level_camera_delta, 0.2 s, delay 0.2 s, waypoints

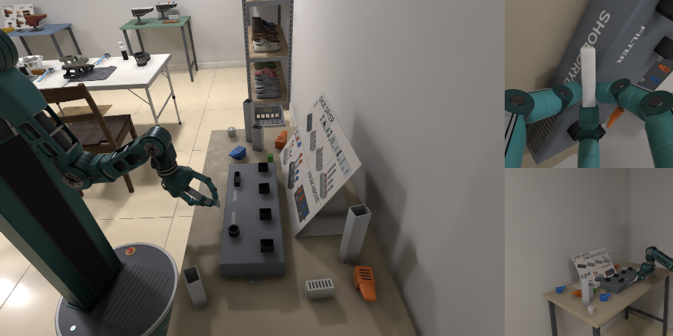R -157 599 603, 71 70 -4, 70 -71 -2, 9, tips 0 -14 152, 12 7 152, -10 6 152. Base. Camera 689, -3 62 78, 100 6 0

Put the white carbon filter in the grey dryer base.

R508482534462446503491t500509496i488490492m510493494
